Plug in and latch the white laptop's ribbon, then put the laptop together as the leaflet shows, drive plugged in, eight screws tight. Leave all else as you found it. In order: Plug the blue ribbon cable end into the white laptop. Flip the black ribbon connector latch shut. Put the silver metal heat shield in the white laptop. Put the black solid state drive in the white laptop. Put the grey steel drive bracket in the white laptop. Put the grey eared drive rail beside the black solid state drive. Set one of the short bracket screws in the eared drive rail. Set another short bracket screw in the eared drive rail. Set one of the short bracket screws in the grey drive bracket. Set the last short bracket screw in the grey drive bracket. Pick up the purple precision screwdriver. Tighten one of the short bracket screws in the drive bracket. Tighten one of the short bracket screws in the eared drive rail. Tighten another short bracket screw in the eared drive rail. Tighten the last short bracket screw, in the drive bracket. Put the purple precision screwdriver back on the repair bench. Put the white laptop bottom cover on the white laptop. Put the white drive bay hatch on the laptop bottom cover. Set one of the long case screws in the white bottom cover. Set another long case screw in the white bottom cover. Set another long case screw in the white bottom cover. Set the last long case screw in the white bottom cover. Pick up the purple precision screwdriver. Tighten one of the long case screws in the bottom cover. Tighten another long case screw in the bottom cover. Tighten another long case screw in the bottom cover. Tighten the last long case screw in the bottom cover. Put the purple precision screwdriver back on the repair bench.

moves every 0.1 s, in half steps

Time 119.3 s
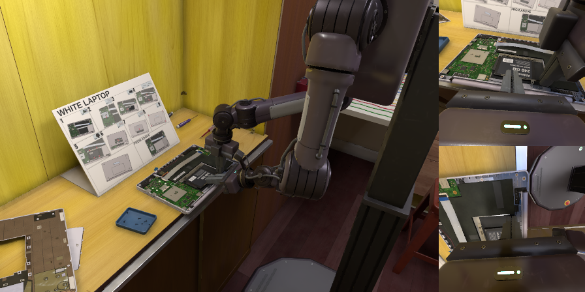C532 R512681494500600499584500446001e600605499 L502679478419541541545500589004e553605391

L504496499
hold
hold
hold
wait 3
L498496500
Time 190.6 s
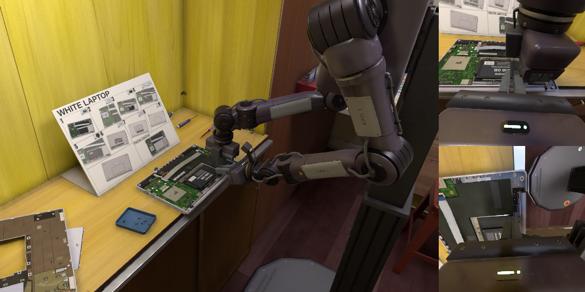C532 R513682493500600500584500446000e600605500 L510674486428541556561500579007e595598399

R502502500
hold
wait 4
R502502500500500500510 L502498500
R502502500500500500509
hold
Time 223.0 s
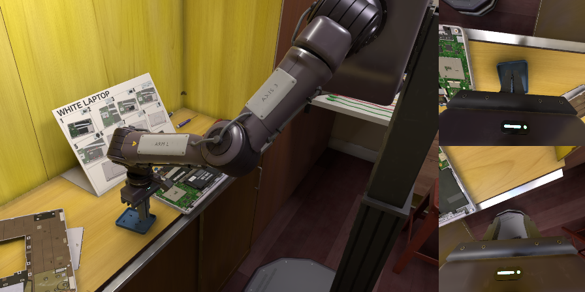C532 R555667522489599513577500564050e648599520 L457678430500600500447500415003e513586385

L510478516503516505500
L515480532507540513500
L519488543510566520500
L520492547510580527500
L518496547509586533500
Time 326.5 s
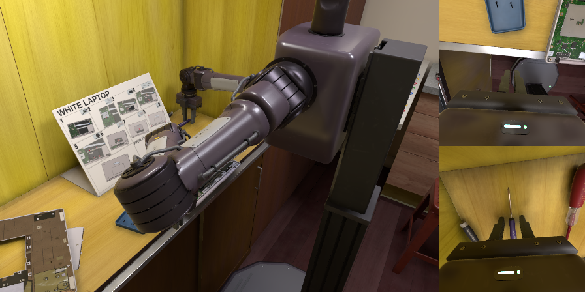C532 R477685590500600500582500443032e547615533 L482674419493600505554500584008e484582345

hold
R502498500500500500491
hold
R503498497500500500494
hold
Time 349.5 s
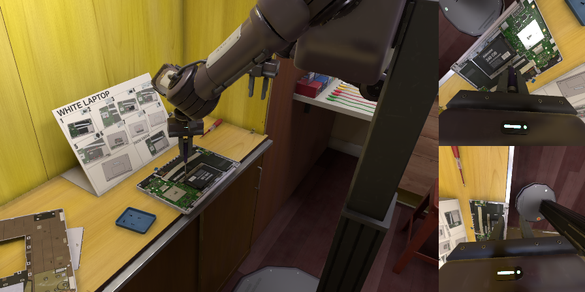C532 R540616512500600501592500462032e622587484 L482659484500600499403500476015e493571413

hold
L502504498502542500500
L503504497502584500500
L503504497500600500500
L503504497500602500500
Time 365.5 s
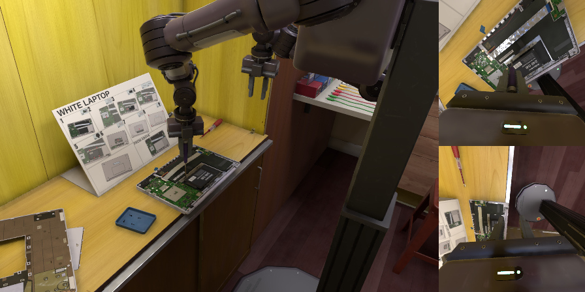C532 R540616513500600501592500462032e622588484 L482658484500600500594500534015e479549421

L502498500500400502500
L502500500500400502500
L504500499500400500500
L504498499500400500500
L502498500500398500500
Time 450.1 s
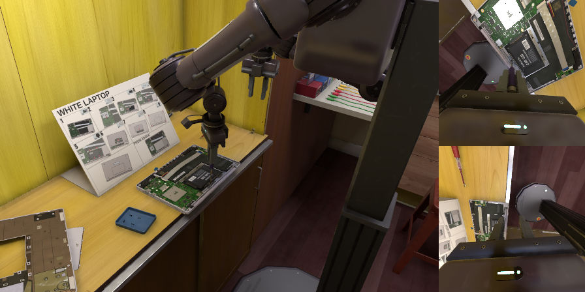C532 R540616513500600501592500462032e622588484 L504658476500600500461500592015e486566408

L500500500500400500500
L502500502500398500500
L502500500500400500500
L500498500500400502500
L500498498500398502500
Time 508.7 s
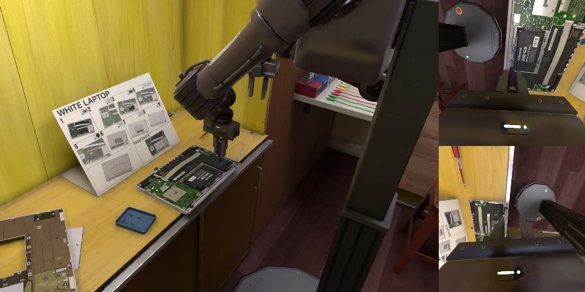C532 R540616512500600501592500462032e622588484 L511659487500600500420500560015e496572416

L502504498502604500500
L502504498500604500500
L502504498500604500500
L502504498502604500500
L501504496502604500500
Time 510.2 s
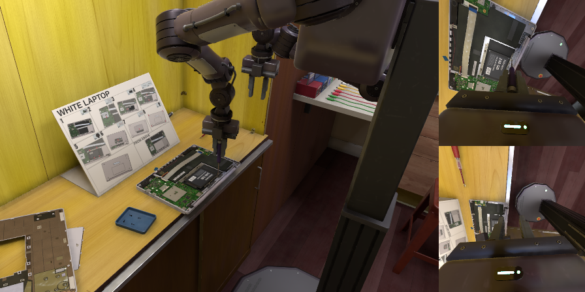C532 R540616513500600501592500462032e622588484 L510659486500600499593499464015e484547432

L502504500500604500500
L502504498502604500500e502480518
L502504498502598500500
L500500498502562500500
L500494498502516500500
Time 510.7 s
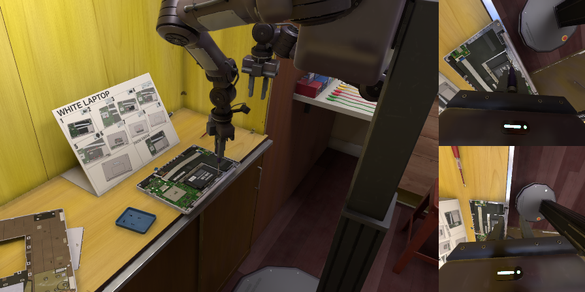C532 R540616513500600501592500462032e622588484 L510659487500600500537500407015e485540438

L499494496500462500500
L501496496500420500500
L501500496500404500500
L501500496500400500500
L501500496500398500500
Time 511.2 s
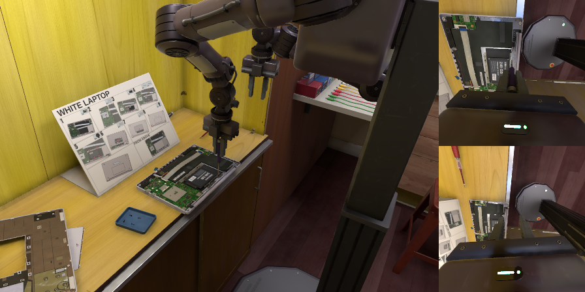C532 R540616513500600501592500462032e622588484 L510658487500600500587500450015e484546432

L503500495500400500500
L503500497500400500500
L503498497500400502500
L502498498500400502500
L502500500500398500500
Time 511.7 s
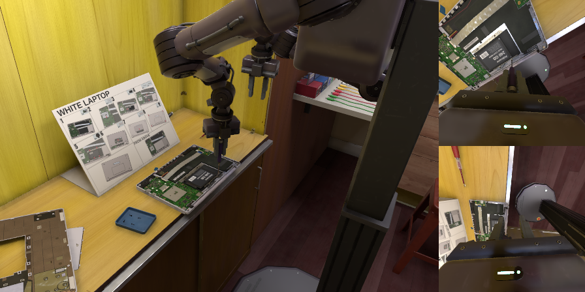C532 R540616513500600501592500462032e622588484 L511658486500600500594500533015e485555425

L502500500500398500500
L502500500500400500500e513524485
L502500500500400500500
L502500500500400502500
L502500498500400502500
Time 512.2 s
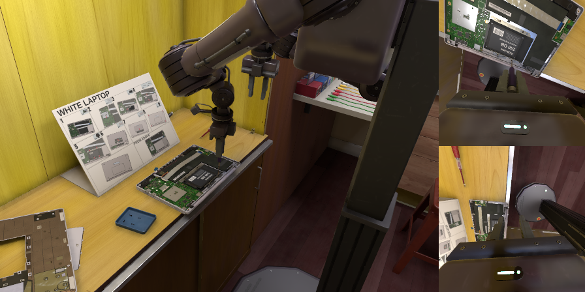C532 R540616513500600501592500462032e622588484 L511659487500600500518500598015e489563420

L502498500500400500500
L502498500500398500500
L502500500500398500500
L500500500500400500500
L500498500500400502500
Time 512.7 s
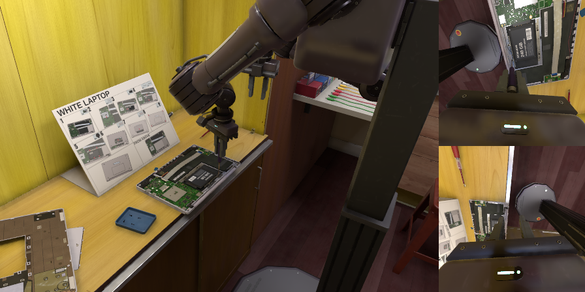C532 R540616513500600501592500462032e622588484 L511659487500600500430500571015e495571416

L500498500500398502500
L500500498500398500500
L500500498502398500500
L500500500500406500500
L502502500500442500500
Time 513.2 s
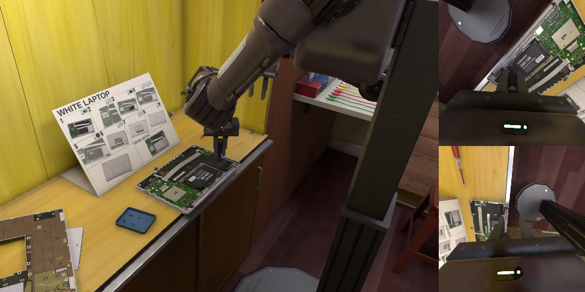C532 R540616513500600501592500462032e622588484 L510659487500600500401500485015e503578413

L502504500
L502504498
hold
hold
L502504498500544500500e479486507
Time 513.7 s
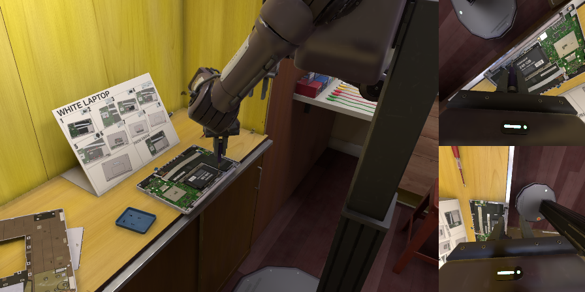C532 R540616513500600501592500462032e622588484 L511659487500600500403500476015e504578412

L502504498500586500500
L502504498500602500500
L502504498502602500500
L502504498502604500500
L502504498502604502500
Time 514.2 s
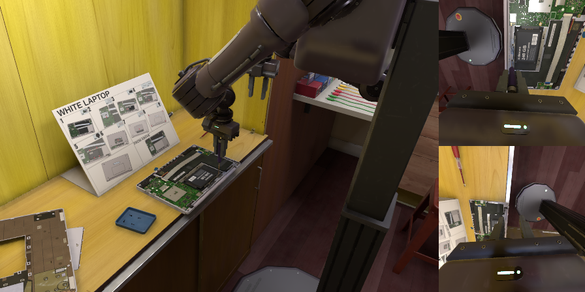C532 R540616512500600501592500462032e622588484 L511659487500600500426501567015e496572416

L502504498502604502500
L502504498500604500500
L500504498500604500500
L499504496502604500500
L499504496502604500500
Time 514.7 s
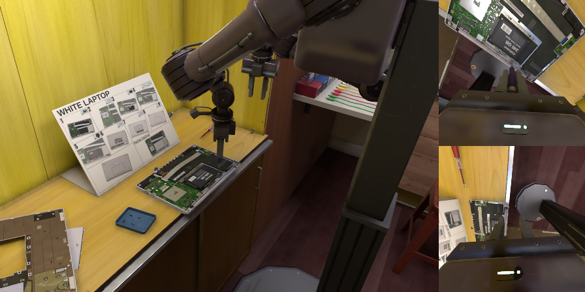C532 R540616513500600501592500462032e622588484 L511659487501600500512500599015e490565420

L501504496502604502500
L502504498502604502500e482464522
L500504498500604500500
L500504498500606500500
L500504498502604500500
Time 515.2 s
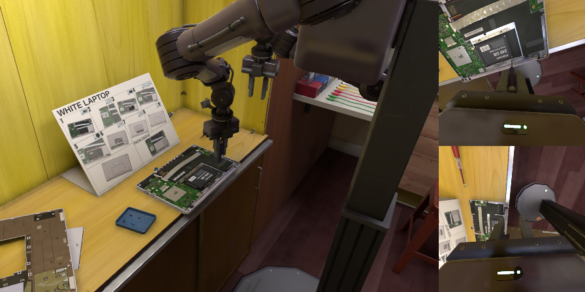C532 R540616513500600501592500462032e622587484 L511659486500600499588500547015e486555426

L500504498502604500500
L500504498502604500500
L500504498502604500500
L500504500502604500500
L500504500500606500500
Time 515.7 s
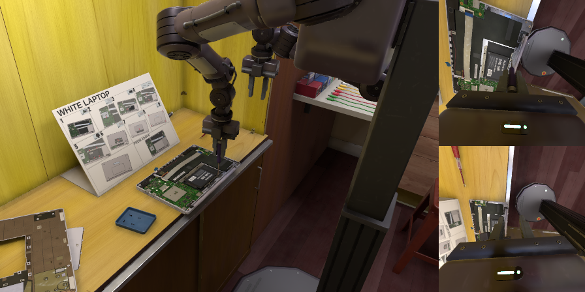C532 R540616512500600501592500462032e622587484 L510659486500600499589499455015e484547432

L500504500502604500500
L500504500502604500500e501480516
L500504500502598500500
L500500498502562500500
L500494498502516500500
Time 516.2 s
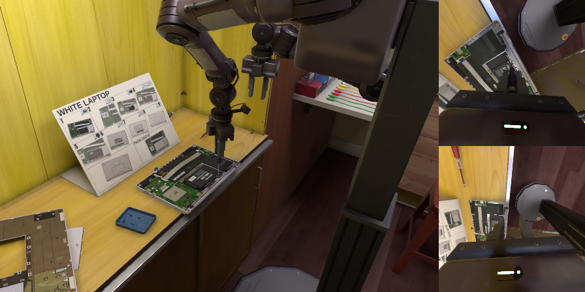C532 R540616513500600501592500462032e622588484 L510659487500600499537500407015e485540438

L499494496500462500500
L501496494500420500500
L503500495500404500500
L501500496500400500500
L501500496500398500500
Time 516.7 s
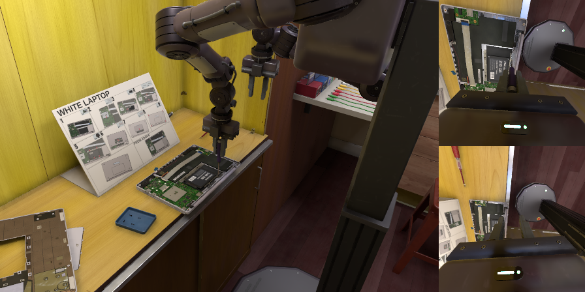C532 R540616513500600501592500462032e622588484 L510658487500600500587499450015e484546432

L502500498500400500500
L502500498500400502500
L503498497500400502500
L503498497500400500500
L502500498500400500500
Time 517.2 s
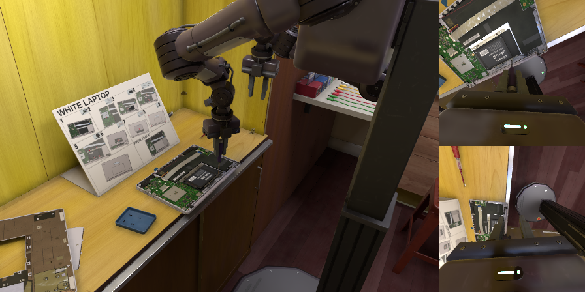C532 R540616513500600501592500462032e622588484 L511658486500600500586500550015e485556425

L502500498500398500500
L502500500500398500500e512524487
L502500500500400500500
L502500500500400502500
L502500500500400502500
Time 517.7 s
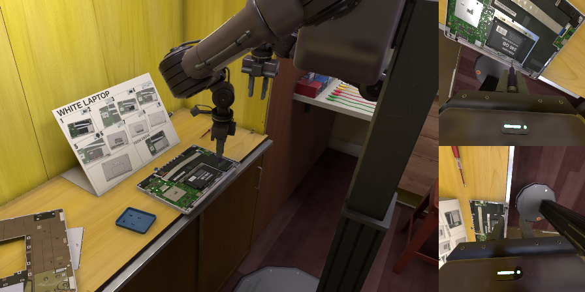C532 R540616513500600501592500462032e622588484 L511659487500600500508500600015e489563420

L502498500500400500500
L502498500500398500500
L500500500500400500500
L502500500500400500500
L502498500500400500500
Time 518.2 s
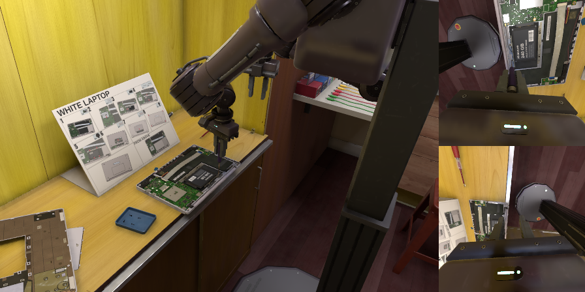C532 R540616513500600501592500462032e622588484 L511659487500600500423500564015e495571416

L500498500500398502500
L500500498500398502500
L500500498500400500500
L500500498500406500500
L500502500500442500500
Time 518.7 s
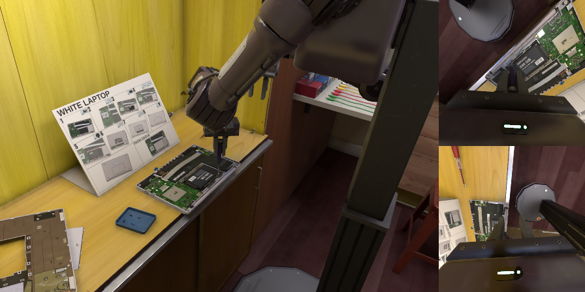C532 R540616513500600501592500462032e622588484 L511659487500600500402500480015e503578413

L502504500502480500500
L500504500
hold
hold
L502504500500544502500
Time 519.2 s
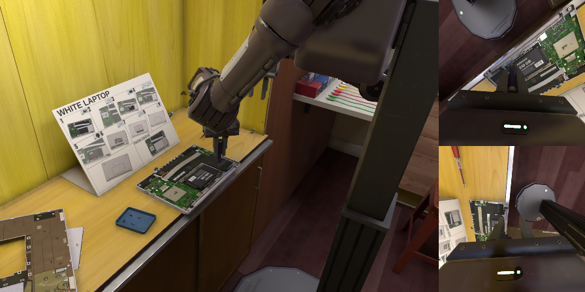C532 R540616512500600501592500462032e622588484 L511659487500600500402500479015e504578413

L502504500500586502500
L502504498502602500500
L502504498502604500500
L502504498502604500500e466468513
L502504498502604500500
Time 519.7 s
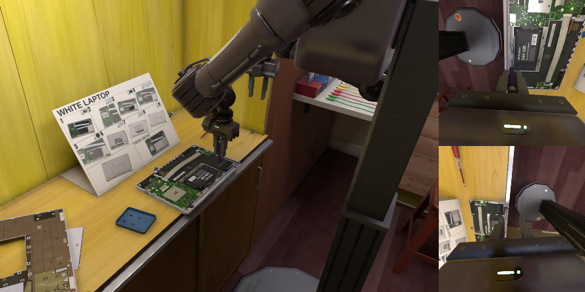C532 R540616512500600501592500462032e622588484 L511659487500600500426500567015e496572416

L502504498502604500500
L502504498500604500500
L502504498500604500500
L502504498502604500500
L501504496502604500500
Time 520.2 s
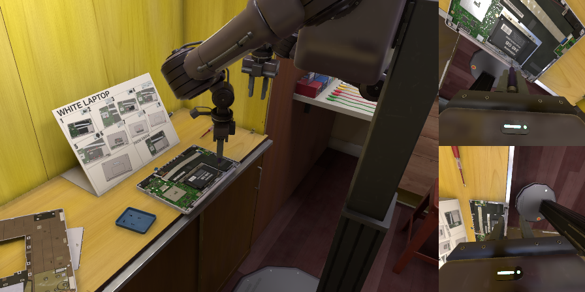C532 R540616513500600501592500462032e622588484 L511659487500600499512501599015e490564420

L502504498502604500500
L502504498502604500500
L502504498502604500500
L502504498502604500500
L502504498500604500500
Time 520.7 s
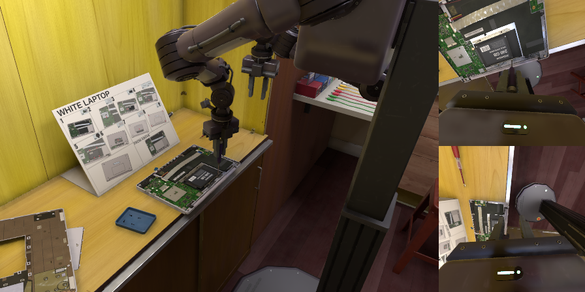C532 R540616513500600501592500462032e622588484 L511659486500600499588500548015e486556425

L502504498500604500500
L500504498502606500500
L500504498502606498500
L500504498500604500500
L502504498500604500500
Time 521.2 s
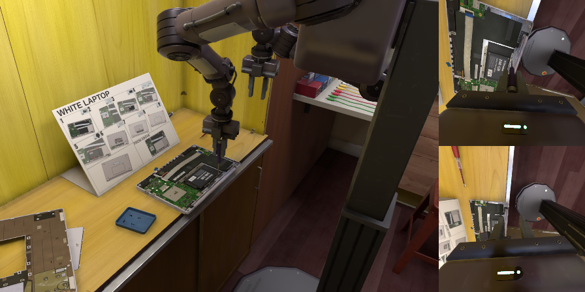C532 R540616512500600501592500462032e622588484 L510659487500600499589500455015e484547432

L500504498502604500500
L500504498502604500500e503478522
L500504498500596500500
L500500498500562500500
L500494498502518500500
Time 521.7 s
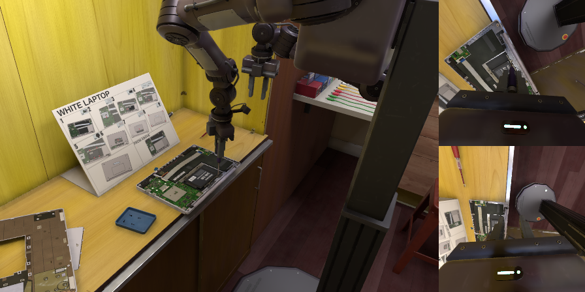C532 R540616513500600501592500462032e622588484 L510659487500600500536500407015e485540438

L499494496502462500500
L501496494500420500500
L501500494500402500500
L501500496500400500500
L502500498500400500500
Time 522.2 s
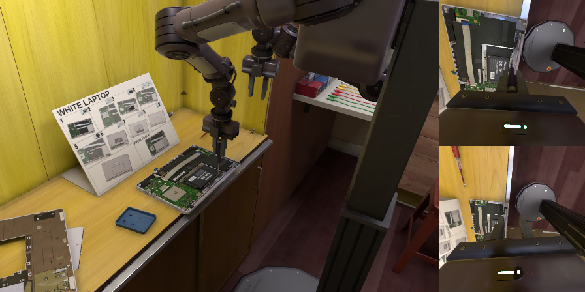C532 R540616513500600501592500462032e622588484 L510658486500600500591500459015e484546432

L502500498500400500500
L502500498500398500500
L503498497500400500500
L503498497500400500500
L503500497500400500500
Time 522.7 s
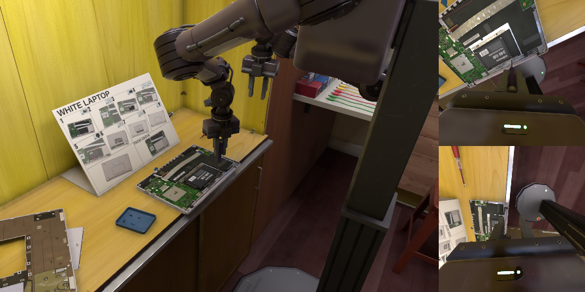C532 R540616513500600501592500462032e622588484 L511658487501600500591499542015e485555425

L502500498500398502500
L502500500500398502500e512524487
L502500500500400500500
L502500500500400500500
L502500500500400500500
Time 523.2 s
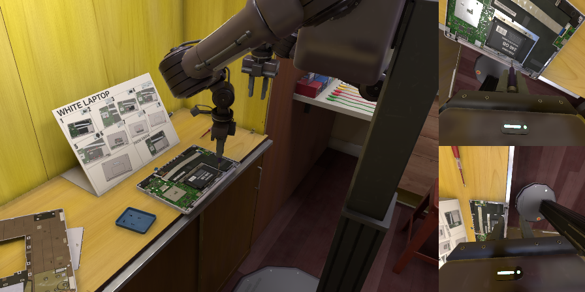C532 R540616513500600501592500462032e622588484 L511659487500600500508500600015e489563420

L502498500500400500500
L500498500500398500500
L500500500500398500500
L502500500500400500500
L502498500500400502500
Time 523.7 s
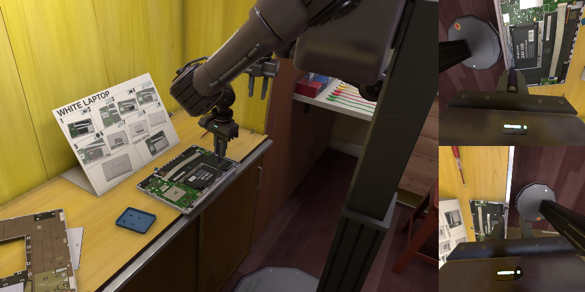C532 R540616513500600501592500462032e622588484 L511659487500600500429500571015e495571416

L500498500500400502500
L500500498500400500500
L500500498500398500500
L500500498500406500500
L502502500500442500500
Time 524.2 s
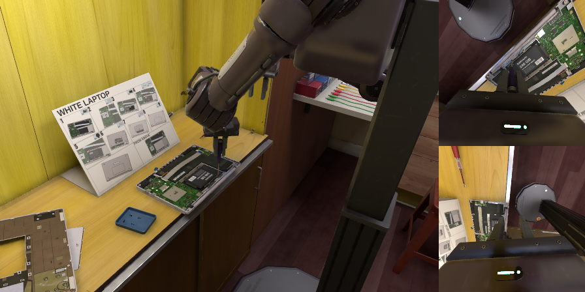C532 R540616513500600501592500462032e622588484 L510659487500600500402500480015e503578413

L502504500
L502504500502498502500
L500504500502500500500
L500504500
hold
